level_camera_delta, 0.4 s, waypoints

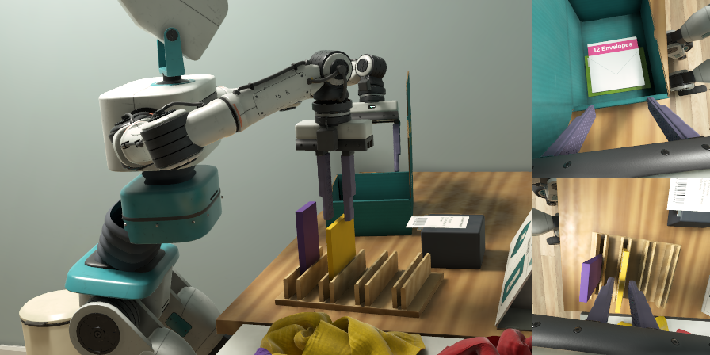R 97 404 1415, 0 100 0, 91 0 -41, 27. L 232 463 1996, -6 94 -35, -98 0 19, 100. Base. Camera 552, -2 23 97, 100 8 0

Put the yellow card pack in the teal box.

R502530500500500500473 L500509501502500500501 B500500500
